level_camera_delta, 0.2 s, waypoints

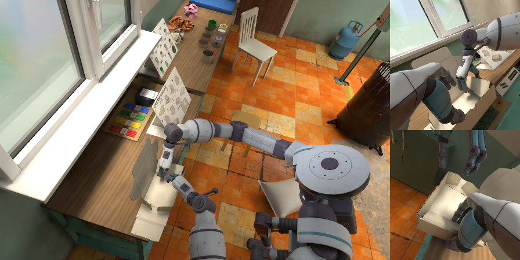R 5 1285 740, 2 100 6, -36 6 -93, 46, tips 21 17 153, 30 82 154, 6 86 154. L 62 1183 593, -21 90 37, 72 40 -57, 74, tips 21 -11 153, 30 -106 155, 6 -106 154. Base. Camera 1328, 10 77 63, 99 -13 0

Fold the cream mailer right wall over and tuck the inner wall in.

R501501501496500502485t499512499i500496500m500494498 L478495475505494482519t500511500i500490500m500489500 B500500500
